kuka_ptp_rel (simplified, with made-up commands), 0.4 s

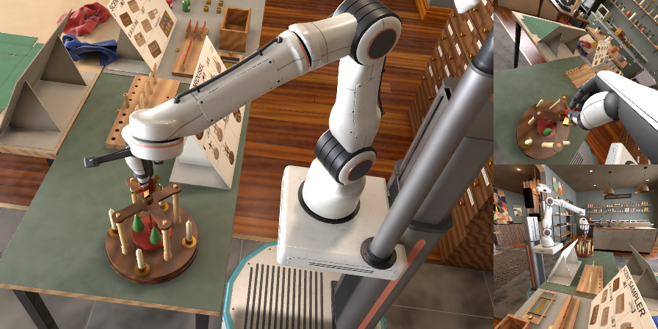R joints -34 4 107 -65 93 81, 521 145 288, 0 0 -100, 43 -90 0, 3, tips 23 57 176, 31 80 175, 5 82 174, -14 57 94, -30 56 85. Torso joints 522. Base. Camera 286 770 1059, 1 -68 -74, -99 -10 9

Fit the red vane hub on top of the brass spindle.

PTP_REL {A1 -0.01, A2 -0.06, A3 -0.27, A4 -0.10, A5 0.34, A6 -0.33}
GRIP(9.2)
SET_thumb({thumb_x 0.0, thumb_y -6.9, thumb_z 1.3})
SET_index({index_x 0.1, index_y 5.2, index_z 1.1})
SET_middle({middle_x -0.2, middle_y 4.7, middle_z 1.1})
